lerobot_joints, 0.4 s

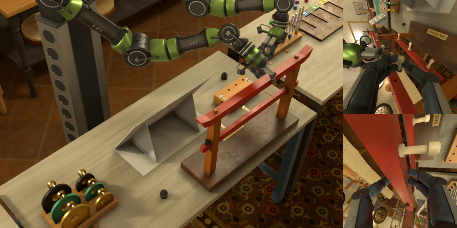R joints -33 39 70 -39 -56 -111, 740 136 367, 46 29 -84, -86 39 -34, 31, tips 0 -25 145, 12 23 146, -12 23 146. L joints 18 41 64 25 -105 -104, 677 242 359, 4 -89 -46, 12 46 -88, 5, tips 0 12 145, 12 -11 147, -12 -10 147. Torso joints 693. Base. Camera 1161 -1202 1587, -37 58 -72, 84 54 1
{"right_j1.pos": -33.2, "right_j2.pos": 38.9, "right_j3.pos": 70.2, "right_j4.pos": -38.8, "right_j5.pos": -56.3, "right_j6.pos": -111.5, "right_grip.pos": 25, "right_thumb_x.pos": 0.0, "right_thumb_y.pos": -25.2, "right_thumb_z.pos": 144.7, "right_index_x.pos": 11.5, "right_index_y.pos": 23.4, "right_index_z.pos": 146.1, "right_middle_x.pos": -11.5, "right_middle_y.pos": 23.3, "right_middle_z.pos": 145.8, "left_j1.pos": 18.5, "left_j2.pos": 41.5, "left_j3.pos": 63.9, "left_j4.pos": 24.6, "left_j5.pos": -105.4, "left_j6.pos": -104.0, "left_grip.pos": 4, "left_thumb_x.pos": 0.0, "left_thumb_y.pos": 11.6, "left_thumb_z.pos": 145.1, "left_index_x.pos": 11.5, "left_index_y.pos": -10.6, "left_index_z.pos": 146.7, "left_middle_x.pos": -11.5, "left_middle_y.pos": -10.0, "left_middle_z.pos": 146.8, "t1.pos": 693.3, "forward.pos": 0.0, "left.pos": 0.0, "turn_left.pos": 0.0}

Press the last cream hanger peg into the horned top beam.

{"right_j1.pos": -33.4, "right_j2.pos": 38.8, "right_j3.pos": 70.2, "right_j4.pos": -39.3, "right_j5.pos": -56.3, "right_j6.pos": -111.1, "right_grip.pos": 13, "right_thumb_x.pos": 0.0, "right_thumb_y.pos": -5.2, "right_thumb_z.pos": 137.6, "right_index_x.pos": 11.5, "right_index_y.pos": 7.4, "right_index_z.pos": 140.5, "right_middle_x.pos": -11.5, "right_middle_y.pos": 9.6, "right_middle_z.pos": 141.1, "left_j1.pos": 16.1, "left_j2.pos": 46.5, "left_j3.pos": 56.8, "left_j4.pos": 21.5, "left_j5.pos": -101.5, "left_j6.pos": -107.2, "left_grip.pos": 0, "left_thumb_x.pos": 0.0, "left_thumb_y.pos": 1.5, "left_thumb_z.pos": 140.6, "left_index_x.pos": 11.5, "left_index_y.pos": -1.5, "left_index_z.pos": 142.8, "left_middle_x.pos": -11.5, "left_middle_y.pos": -1.4, "left_middle_z.pos": 143.3, "t1.pos": 693.3, "forward.pos": 0.1, "left.pos": 0.0, "turn_left.pos": 0.0}
